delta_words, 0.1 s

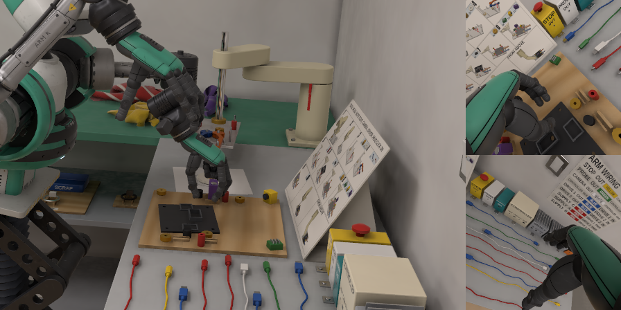R -92 325 1175, 0 100 0, 100 0 -7, 96, tips 15 -12 123, 21 106 124, 4 106 125, -13 107 122, -28 104 102. L -12 614 1612, 0 100 1, -99 0 11, 27, tips 15 -26 124, 23 -68 125, 6 -68 125, -10 -40 66, -22 -39 59. Base. Camera 713, 2 31 95, 100 -8 0

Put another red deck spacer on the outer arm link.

R right 0 L left 3 down 11 near 49 tipnear 1 cw 9 close 1t500500500i500500500m500500500r500500500l500500500 B500500500
